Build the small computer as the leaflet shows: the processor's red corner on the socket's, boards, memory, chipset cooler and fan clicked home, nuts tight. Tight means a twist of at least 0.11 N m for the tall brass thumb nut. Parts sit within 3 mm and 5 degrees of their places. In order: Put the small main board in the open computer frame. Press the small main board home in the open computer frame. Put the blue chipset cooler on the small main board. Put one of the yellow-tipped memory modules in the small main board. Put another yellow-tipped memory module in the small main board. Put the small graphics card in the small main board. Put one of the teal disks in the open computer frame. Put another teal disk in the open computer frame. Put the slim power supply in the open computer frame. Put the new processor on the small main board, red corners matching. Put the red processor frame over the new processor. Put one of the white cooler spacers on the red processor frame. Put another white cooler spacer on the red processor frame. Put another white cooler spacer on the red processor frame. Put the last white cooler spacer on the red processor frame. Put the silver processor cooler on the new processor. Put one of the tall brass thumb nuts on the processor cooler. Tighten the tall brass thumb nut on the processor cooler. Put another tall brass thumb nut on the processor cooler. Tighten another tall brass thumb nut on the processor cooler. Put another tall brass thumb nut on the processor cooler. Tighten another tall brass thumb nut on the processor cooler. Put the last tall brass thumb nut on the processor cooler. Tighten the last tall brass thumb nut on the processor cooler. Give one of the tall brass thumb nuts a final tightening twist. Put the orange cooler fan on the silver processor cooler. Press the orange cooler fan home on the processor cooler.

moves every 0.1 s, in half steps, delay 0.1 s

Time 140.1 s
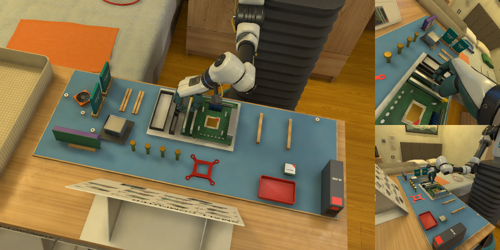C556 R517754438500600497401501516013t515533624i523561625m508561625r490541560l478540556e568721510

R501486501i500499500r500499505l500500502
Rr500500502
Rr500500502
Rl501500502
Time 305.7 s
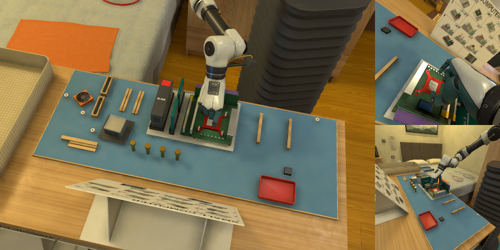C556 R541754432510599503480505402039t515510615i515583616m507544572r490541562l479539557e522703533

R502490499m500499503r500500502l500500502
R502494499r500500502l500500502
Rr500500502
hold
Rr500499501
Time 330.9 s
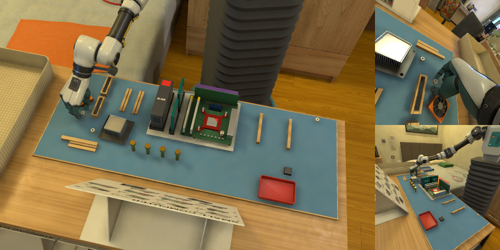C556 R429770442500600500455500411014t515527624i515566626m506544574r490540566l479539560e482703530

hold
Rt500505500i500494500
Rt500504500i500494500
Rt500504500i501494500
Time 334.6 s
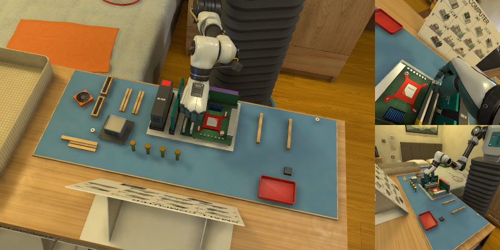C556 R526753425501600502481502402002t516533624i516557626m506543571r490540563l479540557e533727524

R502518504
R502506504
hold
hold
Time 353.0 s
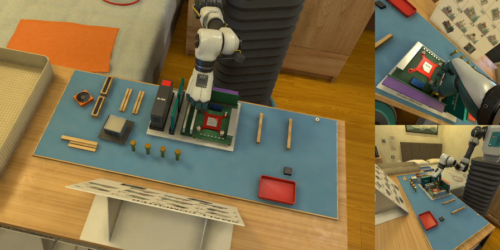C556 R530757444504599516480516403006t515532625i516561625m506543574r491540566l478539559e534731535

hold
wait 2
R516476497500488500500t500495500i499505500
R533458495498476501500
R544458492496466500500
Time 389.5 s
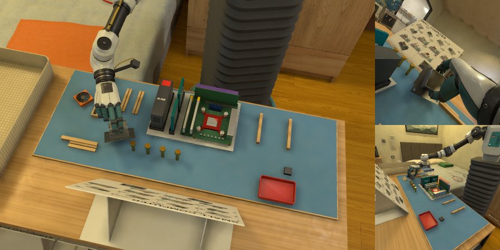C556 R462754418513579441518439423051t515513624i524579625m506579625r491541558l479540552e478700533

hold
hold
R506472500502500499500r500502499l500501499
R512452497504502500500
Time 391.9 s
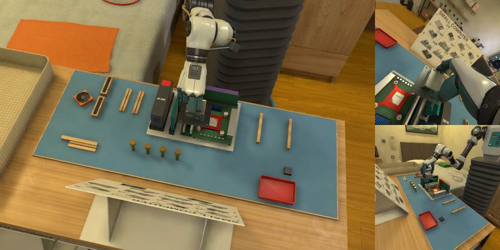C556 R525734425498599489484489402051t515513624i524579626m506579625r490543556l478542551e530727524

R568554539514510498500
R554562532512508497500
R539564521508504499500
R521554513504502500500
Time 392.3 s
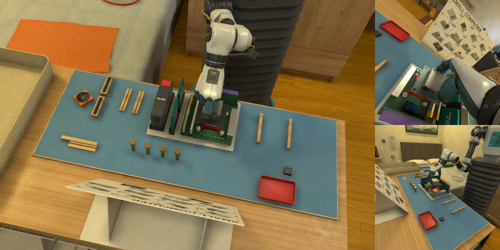C556 R537747432499600498479498402051t515513624i524579626m506579625r490543556l478542551e544730530

R509536507
R504518505
hold
R503496501
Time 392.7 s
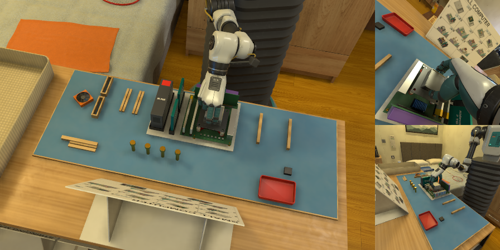C556 R538753432499600499478498402051t515514624i524579626m506579625r490543556l478542551e545731532

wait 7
R501496502
hold
hold
hold
R501496502
R500500504501500497500
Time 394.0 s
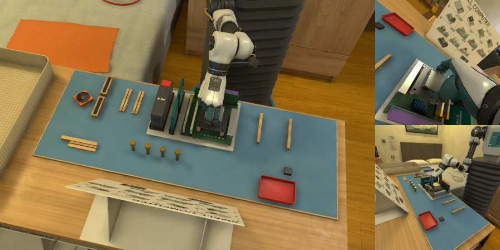C556 R538753432499600498478498402051t515514624i524579626m506579625r490543556l478542551e545731532

R498502505500498496500
R498504505
R499504503
R502506504
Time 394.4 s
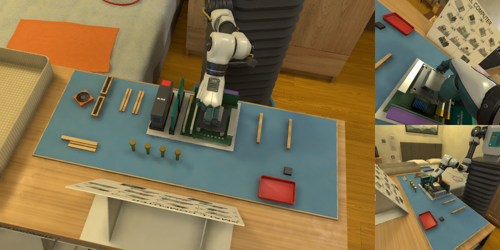C556 R537754433501600499479499402051t515514624i524579626m506579625r490543556l478542551e543731533

R503506503
R503508501
R500506500
R501504502
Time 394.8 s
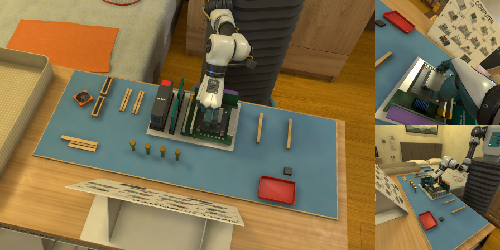C556 R537757433501600499479499402051t515513624i524579626m506579625r490543556l478542551e543731534

R501504502
hold
R501496502t501524496i499488498m500489498
hold
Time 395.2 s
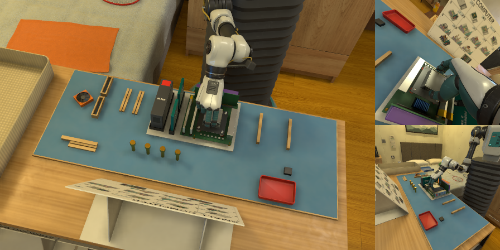C556 R537757433501600498479499402050t515514624i524579625m506579625r490543556l478542551e543731534

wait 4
Rt500522497i499489499m500490498
Rt500510499i499495499m500495499
Rt500499500i500501500m500501500
Rt500497500i500503500m500503500
Rt500496500i500504500m500504500
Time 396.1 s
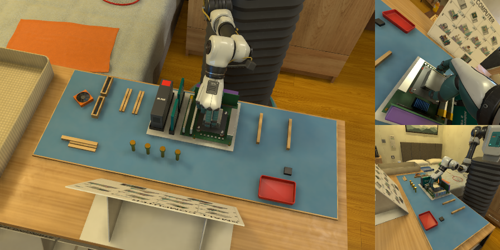C556 R537757433501600499479499402055t515511624i524581625m506581625r490543556l478542551e543731534

Rt500494500i500507500m500507500r500499502l500499501
Rt500496500i500505500m500505500r500498506l501498505
Rt500498500i500502500r500499504l500499504
Rr500497504l500499503
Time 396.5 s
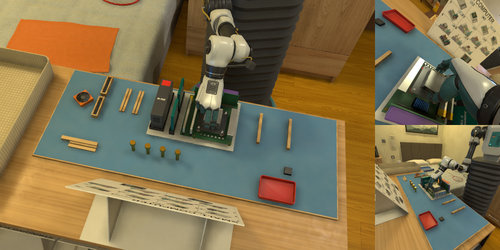C556 R537757433501600499479499402065t515507624i524586625m506587625r490542560l478540555e543731534

Rt500501500r500498504l500500502
hold
R503486503l501500502
R503470503r500500502
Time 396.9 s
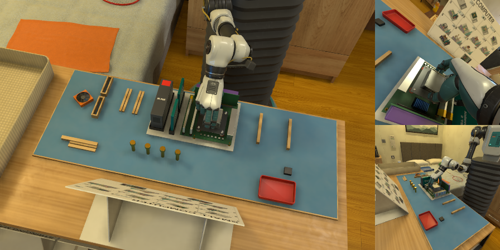C556 R537757433501600499479499402064t515507624i524586625m506587625r490539564l478540557e543731534

R503462501l500500502
R500464500r500501501
R501474502r500501501l500500502
R501482502
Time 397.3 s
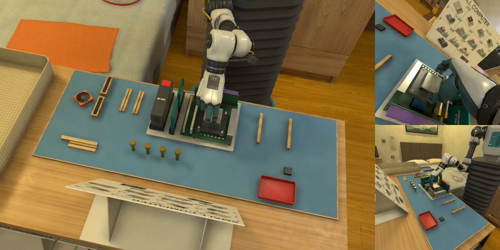C556 R537750433501600499479499402064t515507624i524586625m506587625r490540566l478540559e543731532

R503488501
hold
R503496501
hold
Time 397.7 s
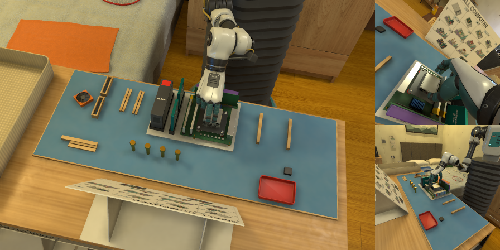C556 R537749433501600499479499402064t515507624i524586625m506587625r490540566l478540560e543730531

hold
R472482490t500508500i500492500m500492500
R441466479t500512500i500488500m500488500
R413460467t500512500i500488500m500488500
R402468462501500502500t500510500m500489500
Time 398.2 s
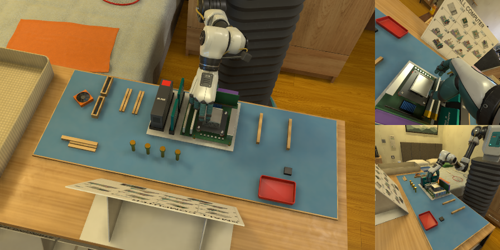C556 R527745429501600499479499402043t515517624i524575626m506576625r490540566l479540560e532728526

R397474460t500502500i500495500m500495500
R399476459t500503500i500496500m500496500
R397482460500500500500t500500499i500499500
R397488460t501511498i499495499m500494498r500500499l500500499
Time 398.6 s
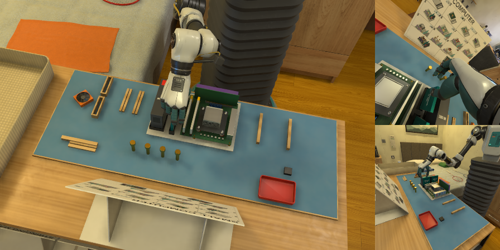C556 R502740418501600500479500402032t515522624i524570625m506569625r490540566l479540560e513720519

R395498461t500502500i500499500m500499500r499500500l500499500
R395508461t500509499i500494499m500496499r500500499l500500499
R400524463499500503500t499497501i501501500m500503501r500500501l501500500
R410540466i500502500
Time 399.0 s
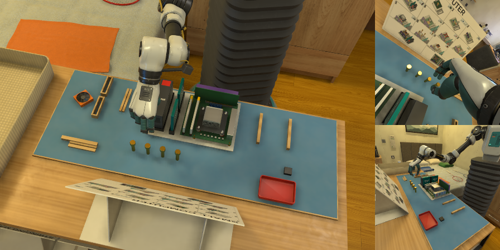C556 R484743411501600500479500402022t515529624i524566625m506566625r490540566l479539559e504710512

R439550478
R467550488
R490536497
R498520501
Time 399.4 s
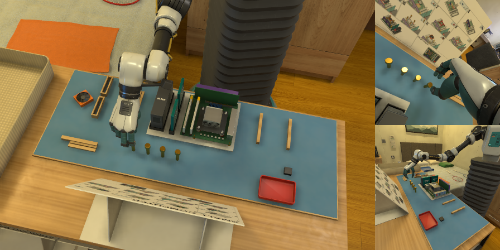C556 R474753407500600500479500402030t515525624i523569625m506569625r490540566l479539559e505706507

hold
R503500503
hold
hold
hold
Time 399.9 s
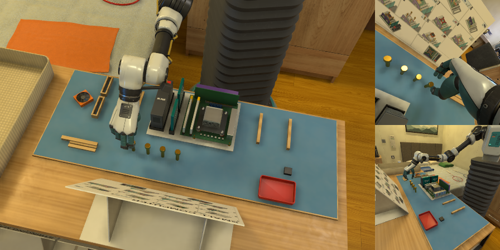C556 R474754407500600500479499402030t515525624i523569625m506569625r490540566l479539559e505707507

hold
hold
hold
R503496503
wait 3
R502510510
R502526514500498500500
R503528512
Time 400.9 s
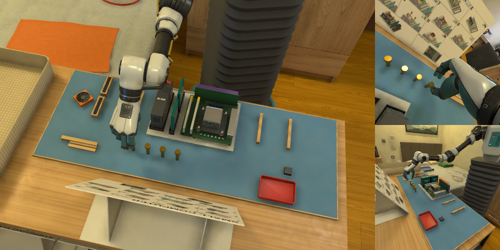C556 R474756408500600500480500402030t515525624i523569625m506569625r490540566l479539559e505708508

R502518506
R503510503
R502504504
R502500504
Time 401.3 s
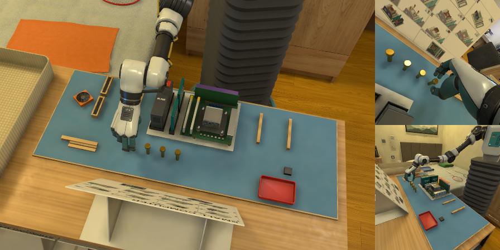C556 R475761408500600500480500402030t515525624i523569625m506569625r490540566l479539559e506708508

hold
hold
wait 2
Rt500505500i500496500m500495500
hold
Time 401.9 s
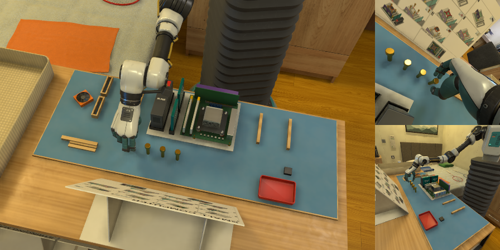C556 R474761409500600500480500402028t515525624i523569625m506569626r490540566l479539559e506708508

Rt500505500i500496500m500494500
Rt500504500i500496500m500494500
Rt500504500i500496500m500495500
Rt500504500i500496500m500494500
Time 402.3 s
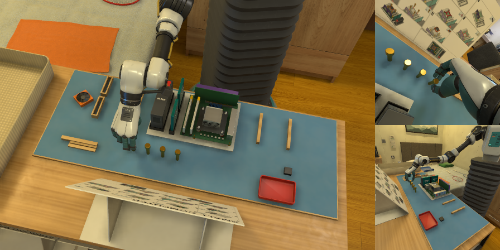C556 R474761409500600500480500402016t515532624i523563625m506561626r490540566l479539559e506708508

Rt500504500i500496500m500494500
Rt500499500i500496500m500499499
Rt500502500i500499500m500498499
Rt501507498m500496498r500500499
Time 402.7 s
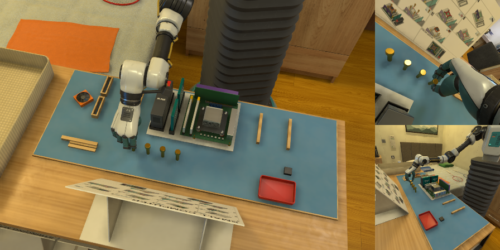C556 R474761409500600500480500402013t515531625i524560625m507559626r490540566l479539559e506708508

Rt501509497i500499499r500500497l500500498
Rt500507498
R503488503t500505499r500500497l500500497
R503476503r500500497
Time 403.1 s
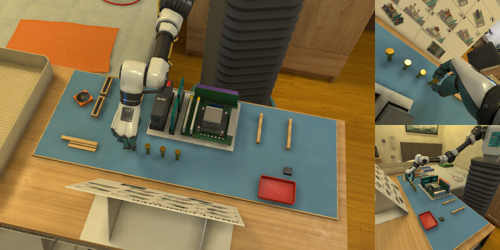C556 R475761409500600500480500402012t515533624i524561625m507558626r490540564l479539557e506708508

R501472502l500500498
R501480502
Rr500501498l500501499
hold
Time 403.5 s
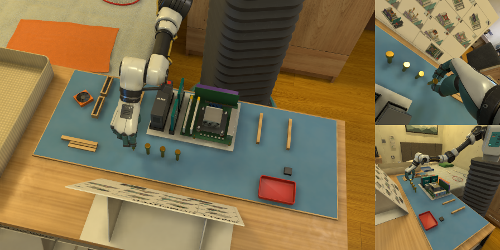C556 R474757409500600500480500402011t515533625i524561625m507558625r490540561l479540555e505708509

hold
R510476504500494500500
R520458507500486500500
R532450509500476500500
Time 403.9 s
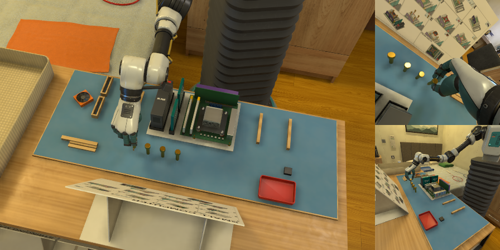C556 R477753409500600500487500401011t515533625i524561625m507558625r490541560l478540555e504708510

R541454509502466499500
R547460509502462499500
R549464508502460499500t500507498i499497499r500501499l500500499
R548470511502462499500
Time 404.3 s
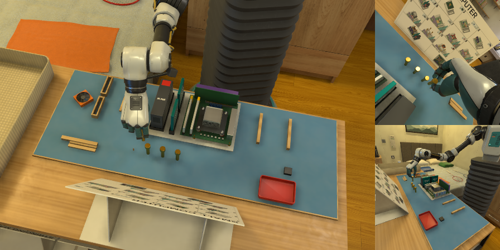C556 R485746410500600501510501401011t515533625i524561625m507558625r490541560l478540554e502708511

R547472509499462498500t500508498i499496499r499501498l500500498
R548476511501462497500
R547478509502462499500t500507498l500501499
R549478508502462499500
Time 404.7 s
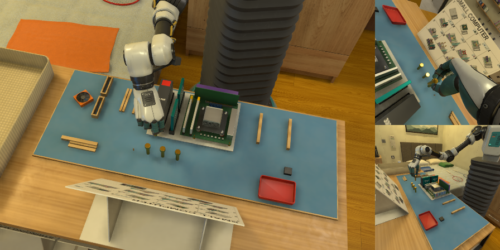C556 R494742412500600501536501407010t515534624i524561625m507558626r490542558l478541552e502707510

R549480510502462499500t500506498i499497499
R548480511502462499500t500505498
R548484511502462499500m500498499r500500501l501499501
R547484509500460500500
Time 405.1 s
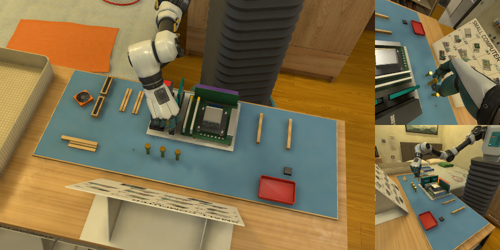C556 R504739414499600502560502420011t515533624i524561625m507558625r490542558l478541553e504706506

R548486511502462499500
R548486511502462499500
R549488510502462499500
R549488508500462500500
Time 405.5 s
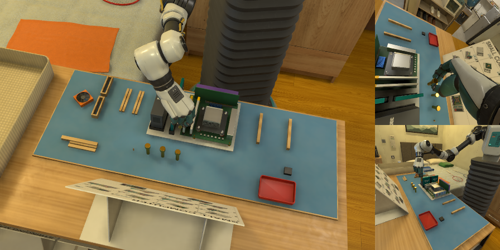C556 R513737415499600503580503440011t515533624i523561625m507558625r490542559l478540553e509704502

R547490509500462500500
R548492511502462499500
R548494511503462501500
R548494511501462502500
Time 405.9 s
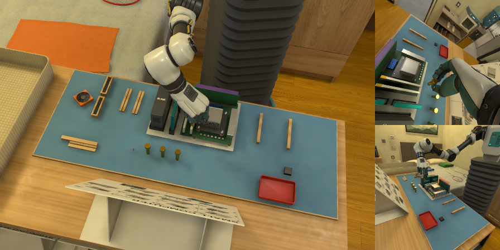C556 R524736417497600503594503467011t515533624i523561625m507558625r490542559l478540553e515702497

R549496510501462502500
R549500510502462499500
R548502511502462499500
R548506511501462502500
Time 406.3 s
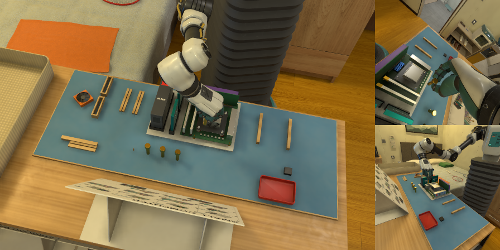C556 R532737419497600503599504490011t515533624i523561625m507558625r490542559l478540553e523700493

R549508510501462502500
R548516511501462502500
R545524510501464502500
R539536510501470502500
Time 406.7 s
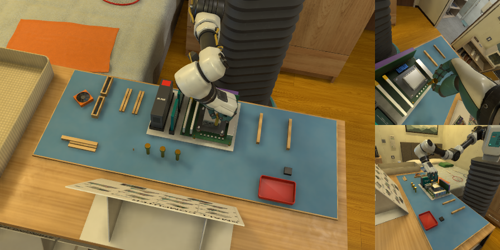C556 R541741420495600502598505517011t515533624i523561625m507558625r490542559l478540553e532697489

R530542509500476500500
R518532506500486500500
R508516503t500506499
R503504503i500496499
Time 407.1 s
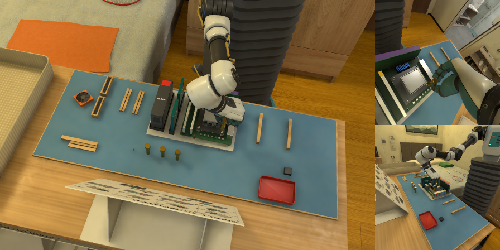C556 R545748421494600502596505528011t515533624i523561625m507558625r490542559l478540553e536695487

R501500502t500505499i500497499
hold
R502496504498500501500
R502494504
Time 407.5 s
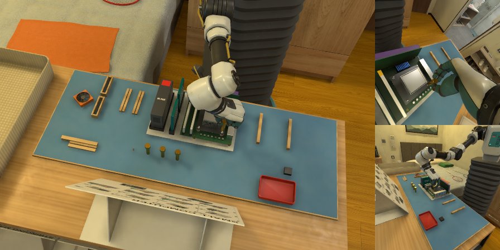C556 R545749421494600502596505528011t515533624i524561625m507558625r490542559l478540553e537695487

hold
hold
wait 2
R501496502502500499500
R500500500506500498500
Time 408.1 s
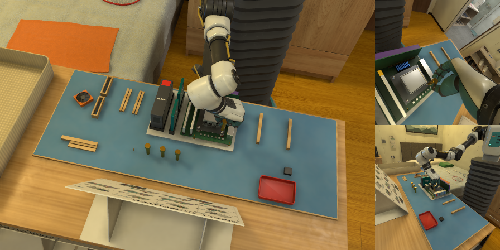C556 R545749421495600503596504528011t515533624i524561625m507558625r490542559l478540553e537695487

R499502498508500494500
R500504500
R503502501
R504504505
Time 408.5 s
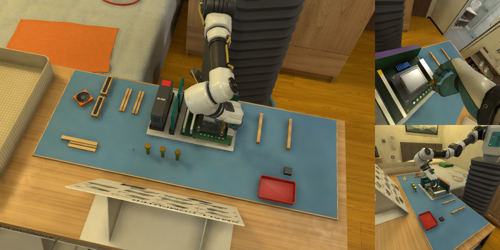C556 R545750420497600506596501528011t515533624i524561625m507558625r490542559l478540553e537687483

R504502505
R502504506
R502504504
hold
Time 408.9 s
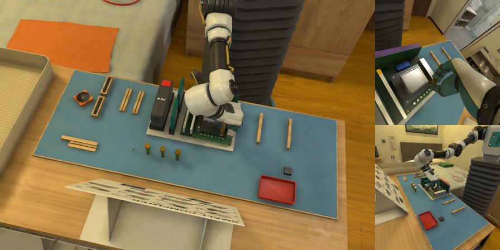C556 R545752420497600506596501528011t515534624i524561625m507558625r490542559l478540553e537686482

R502494504
Rt501506499i499496499m499498500
hold
hold
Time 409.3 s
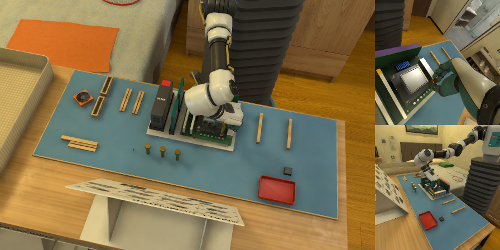C556 R545751420497600506596501528010t515534625i524561625m506557626r490542559l478540553e537686483

hold
hold
R502496506495502498500t501506498i499495498
R501496508490504496500t501510497i498493498m500497499r500500499l500501499
R500496511490504496500t501511496i498492497m500496498r500501498
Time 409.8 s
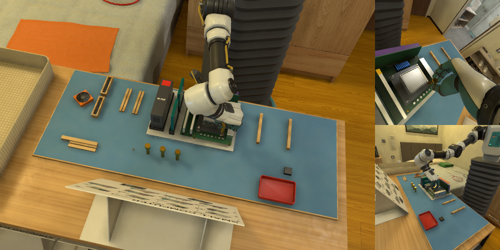C556 R545751420498600503596501527010t515534624i524561625m506557626r490542559l478541553e535693486

R501496508494504496500t502513496l500501498
R500496506499518498500t502511496i499493498r500501498
R502496506500546500500t503513496i499493498
R502496506500566500500t503515495i499492497m500495498
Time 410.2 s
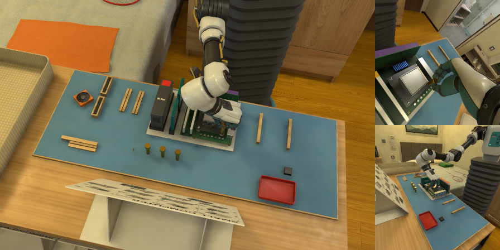C556 R545751421500600500599500512009t514535624i524560625m506557625r490543556l478542551e532702492

R502496506500580500500i498491497
R502496506500596500500
R502496506500608500500t504515495
R504496505500614500500
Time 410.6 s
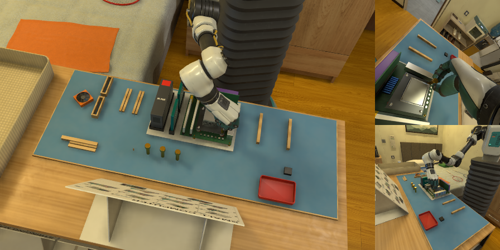C556 R545751421499600500587501450009t513535624i524560625m506557626r490543556l478542551e528717508

R504496505500616500500
R506496504500616500500
R505496502498616501500
R505496502498616501500
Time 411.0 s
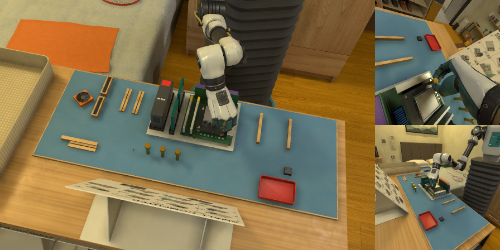C556 R545751421501600501524501403009t514535624i524560625m506557626r490543556l478542551e540726520

R505496502499616503500
R504496500501616502500
R506496500501594502500
R506494498499550503500
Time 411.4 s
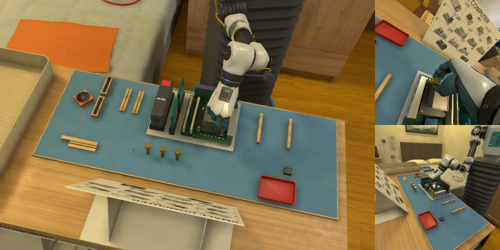C556 R545751422501600500449501414009t514535624i524560625m506557626r490543556l478542551e556724520

R504494498499516503500t505515495
hold
hold
R504494498500484500500t503509498i499495499m500497499
